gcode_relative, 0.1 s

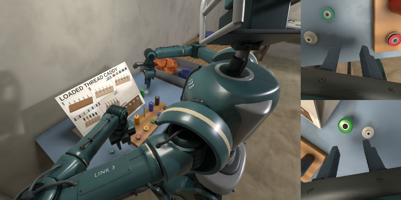R 488 -188 100, 5 8 -100, 79 -62 -1, 43. L 312 218 70, 0 0 -100, -36 -93 0, 35. Base. Camera 13 424 656, 44 -60 -67, -81 -59 0

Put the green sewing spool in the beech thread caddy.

T1 G91 G1 X4.6 Y7.1 Z-2.1 A-0.2 B-0.5 C2.1 S43.2
T2 G91 G1 X0.9 Y20.7 Z-6.1
